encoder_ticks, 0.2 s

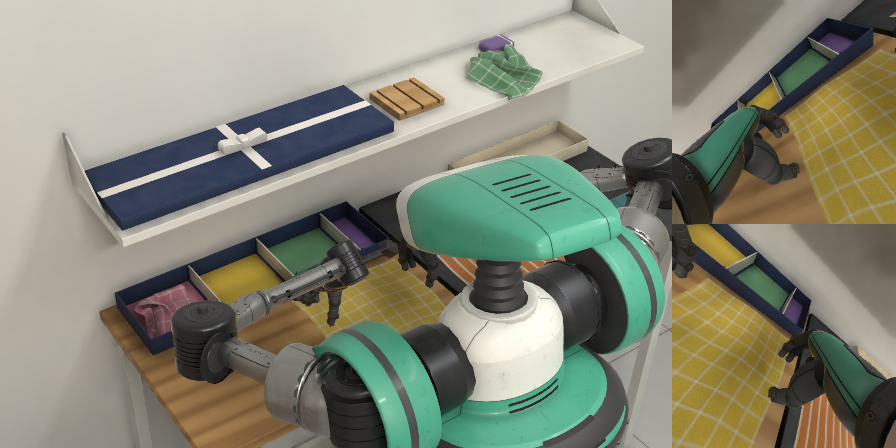R joints 110 65 -123 118 -135 50 -107, 506 -239 841, 0 0 -100, 100 0 0, 50, tips 15 14 125, 24 79 125, 6 79 126, -10 41 65, -21 39 59. L joints 87 22 -97 100 38 -76 87, 524 -23 839, 3 0 -100, -100 1 -3, 51, tips 15 -14 125, 23 -80 125, 6 -80 125, -10 -40 66, -21 -39 60. Torso joints 231. Base. Camera -683 749 2119, 66 -44 -60, -55 -83 0
3301,2793,644,3393,514,2621,831,50,15,14,125,24,79,125,6,79,126,-10,41,65,-21,39,59,3032,2303,948,3185,2485,1185,3036,51,15,-14,125,23,-80,125,6,-80,125,-10,-40,66,-21,-39,60,231,0,0,2048

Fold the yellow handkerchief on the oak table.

3301,2792,644,3393,515,2622,831,50,15,14,125,24,79,125,6,79,126,-10,41,65,-21,39,59,3024,2256,951,3170,2501,1156,3050,51,15,-14,125,23,-80,125,6,-80,125,-10,-40,66,-21,-39,59,230,0,0,2048
